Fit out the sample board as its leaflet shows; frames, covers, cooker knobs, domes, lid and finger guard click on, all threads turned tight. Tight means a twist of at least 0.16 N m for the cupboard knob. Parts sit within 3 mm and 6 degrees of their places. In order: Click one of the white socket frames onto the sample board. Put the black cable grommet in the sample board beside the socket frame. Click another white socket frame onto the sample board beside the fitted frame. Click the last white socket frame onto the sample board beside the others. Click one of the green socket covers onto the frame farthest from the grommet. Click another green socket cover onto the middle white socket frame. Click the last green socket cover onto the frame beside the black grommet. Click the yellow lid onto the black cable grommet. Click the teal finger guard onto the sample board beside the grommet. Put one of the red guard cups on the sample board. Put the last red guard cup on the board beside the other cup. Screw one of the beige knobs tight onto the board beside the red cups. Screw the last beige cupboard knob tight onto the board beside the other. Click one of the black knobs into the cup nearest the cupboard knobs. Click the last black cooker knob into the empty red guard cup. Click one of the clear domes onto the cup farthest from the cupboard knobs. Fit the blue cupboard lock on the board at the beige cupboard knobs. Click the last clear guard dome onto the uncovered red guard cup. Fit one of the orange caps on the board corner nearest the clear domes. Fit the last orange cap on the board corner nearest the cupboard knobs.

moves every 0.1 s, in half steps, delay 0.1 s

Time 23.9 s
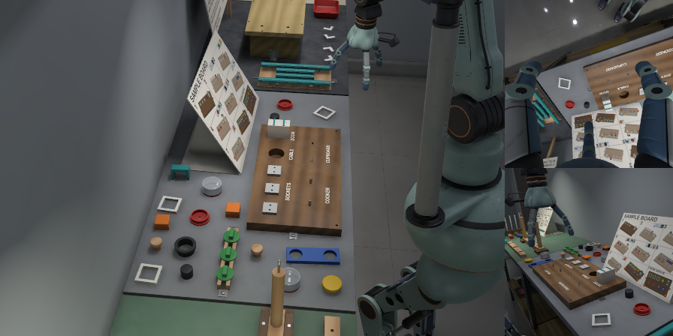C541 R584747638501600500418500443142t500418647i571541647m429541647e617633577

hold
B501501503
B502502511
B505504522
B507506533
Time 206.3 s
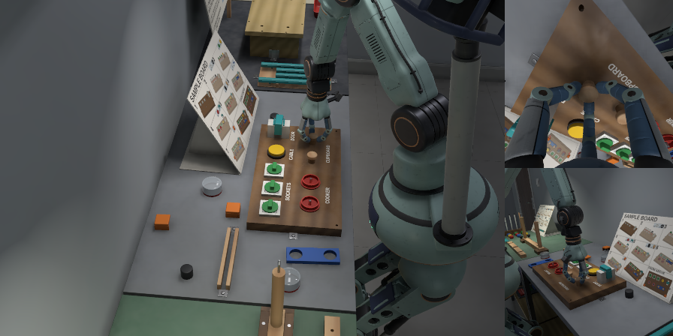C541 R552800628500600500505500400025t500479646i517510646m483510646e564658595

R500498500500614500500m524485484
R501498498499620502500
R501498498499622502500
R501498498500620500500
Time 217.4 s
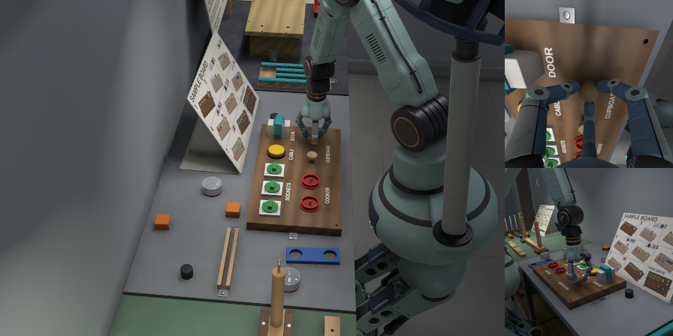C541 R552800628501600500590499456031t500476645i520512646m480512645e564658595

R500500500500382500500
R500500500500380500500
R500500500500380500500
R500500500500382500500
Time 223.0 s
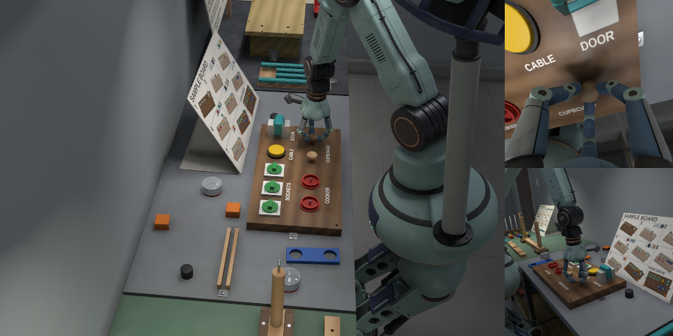C541 R552800629501600500588499547024t500480645i517510645m483511645e564658595

R500500497500620500500
R500500497500622500500
R501500498500620500500
R500502500500618500500
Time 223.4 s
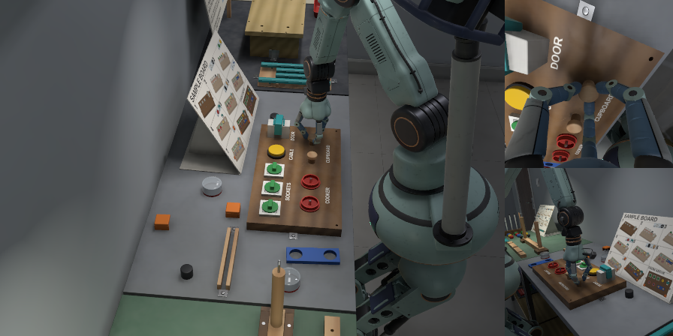C541 R552800629501600500591499460024t500479645i517510645m483510645e564658595

R498502499500610500500
R498500499500570500500
hold
R500500500500504500500
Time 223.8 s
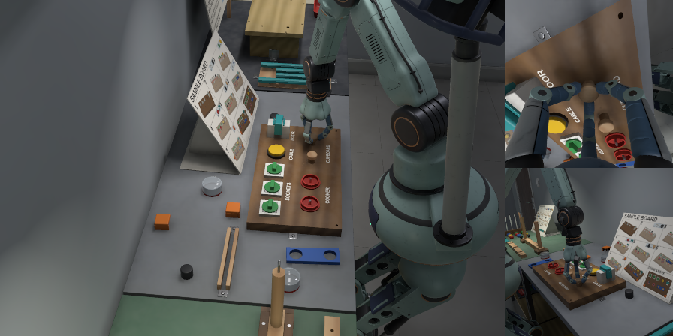C541 R552800628501600500550500414024t500479645i517510645m483510645e564658595

hold
Rt500514494i483490491m516489491
R500500500500498500500t500505498i494496497m506496497
R500500500500496500500t500499500i501500500m499500500
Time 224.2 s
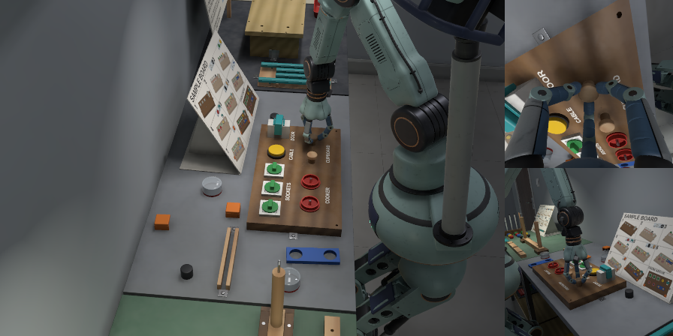C541 R552800629501600500549500413024t500479645i517510645m483510645e564658595

R500502500500496500500t500497500i503501500m498502500
R500502500500488500500i502501500m498501500
R500500500500450500500m499501500
R500500500500410500500
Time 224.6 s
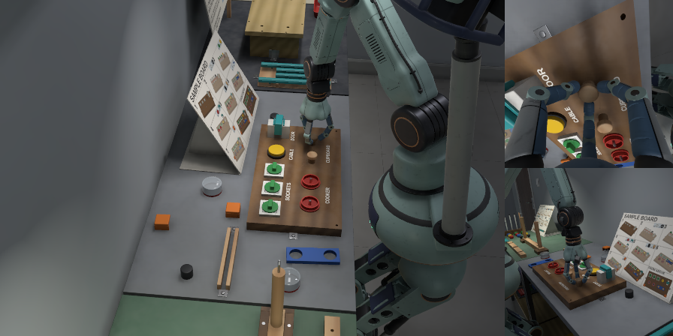C541 R552801628500600500557500418030t500476646i520511645m481512645e564658595

R500500500500390500500
R500500500500388500500t500499500i502501500m499501500
R500500500500388500500
R500500500500388500500i501501500
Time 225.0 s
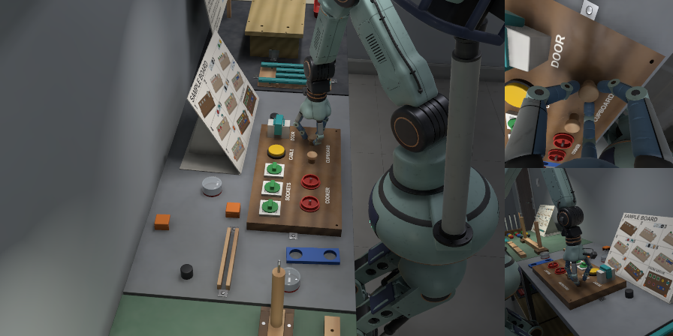C541 R552801628500600500597500475031t500476646i521512645m480512645e564658595

R500500500500386500500t500499501i501501501m498501501
R500500500500386500500t500498501i502501501m497501501
R500500500500388500500
R500500500500388500500
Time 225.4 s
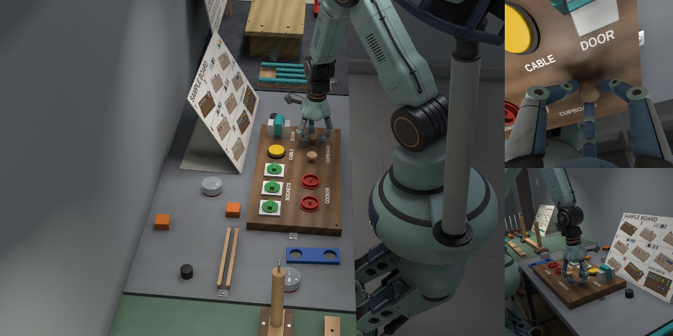C541 R552801628500600500583500555035t500474646i522513646m478513646e564658595

R500500500500388500500t500499500
R500500500500394500500
R500500500500432500500
hold
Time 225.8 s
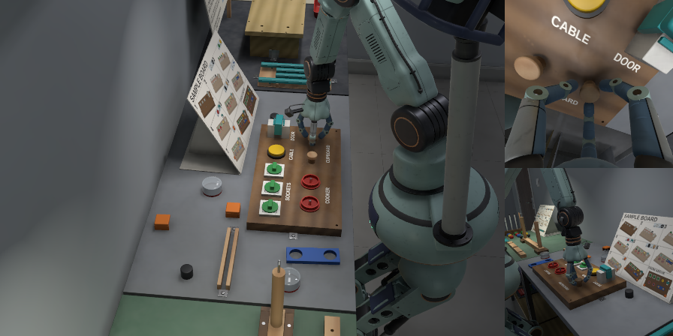C541 R552801628500600500510500600038t500473646i523513646m477513646e564658595

hold
R500500500500500500500
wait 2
Rt500506500i495498500m504498500
Rt500504499i497499499m502499499
Rt500512496i485492494m514492494
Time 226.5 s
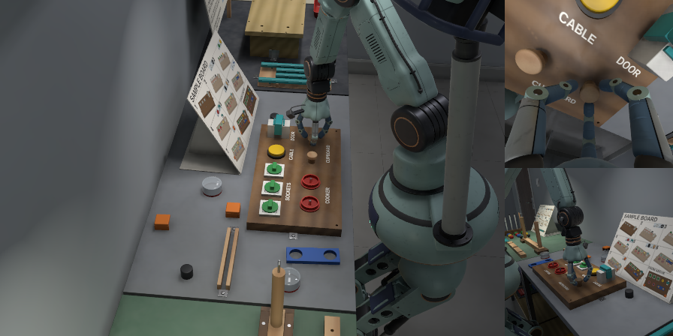C541 R552801628500600500505500600036t500474647i523513646m477513646e564658595

Rt500504500i496498500m507496500
Rt500498501i501500501m499500502
Rt500509497i487492494m511493495
Rt500520489i473485482m525486483
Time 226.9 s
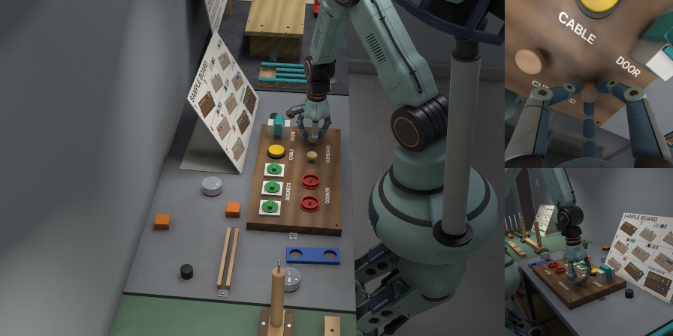C541 R552800628500600500505500600027t500479646i519511646m481511646e564658595

Rt500526485i467481475m532482476
R500500500500506500500
R500500500500540500500i469482477
R500500500500576500500m530482478
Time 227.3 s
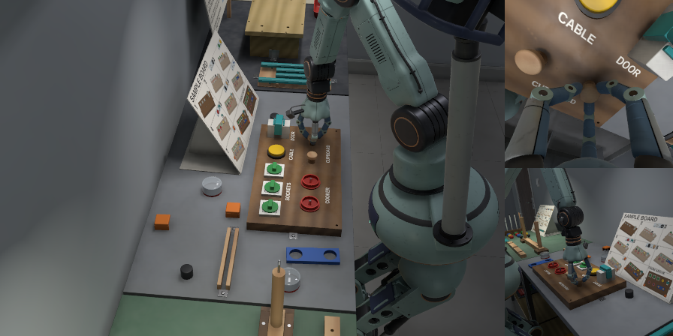C541 R552801628500600500506500600024t500481645i518511645m483511645e564658595

R500500500500594500500
R500500500500596500500m529482478
R500500500500596500500
R500500500500596500500
